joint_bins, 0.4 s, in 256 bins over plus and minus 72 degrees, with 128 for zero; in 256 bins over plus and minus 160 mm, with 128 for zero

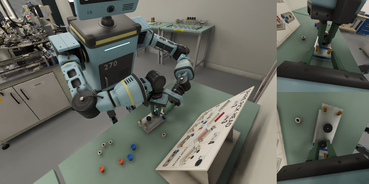R joints 89 15 -75 92 -111 99 136, 475 -28 910, 0 0 -100, -89 -45 0, 24. L joints 79 40 -83 94 -47 34 -79, 475 21 898, 1 -93 -37, -100 0 -1, 54. Torso joints 454. Base. Camera 815 -382 1424, -64 48 -60, 64 76 -9

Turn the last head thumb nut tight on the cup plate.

128 128 128 128 128 128 128 79 128 128 128 128 128 128 128 160 128 128 128 128
